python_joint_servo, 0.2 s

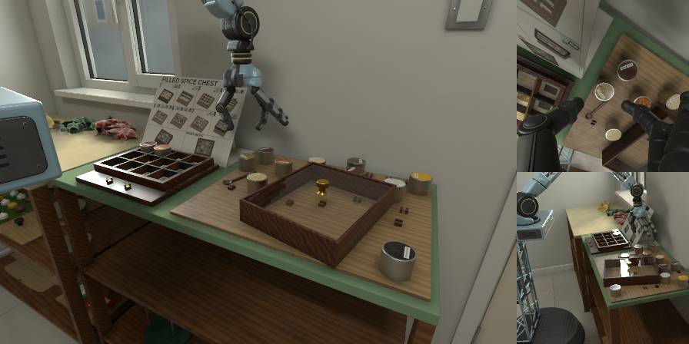R joints -36 49 -32 97 32 44 42, 744 163 156, 1 -3 -100, 62 -79 3, 65, tips 0 -45 176, 30 125 157, 0 43 178, -30 124 158. Torso joints 577. Base. Camera 94 -457 381, 69 60 -40, 65 -76 0
arm.servo_j([-0.636, 0.857, -0.557, 1.687, 0.565, 0.762, 0.725])
arm.gripper.move(0.065)
arm.move_thumb(0.000, -0.045, 0.176)
arm.move_index(0.030, 0.125, 0.157)
arm.move_middle(0.000, 0.043, 0.178)
arm.move_ring(-0.030, 0.124, 0.158)
torso.move(0.577)
base.move(0.000, 0.000, 0.000)

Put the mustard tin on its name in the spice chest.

arm.servo_j([-0.561, 0.933, -0.564, 1.540, 0.568, 0.832, 0.763])
arm.gripper.move(0.066)
arm.move_thumb(0.000, -0.046, 0.176)
arm.move_middle(0.000, 0.043, 0.177)
arm.move_ring(-0.030, 0.124, 0.157)
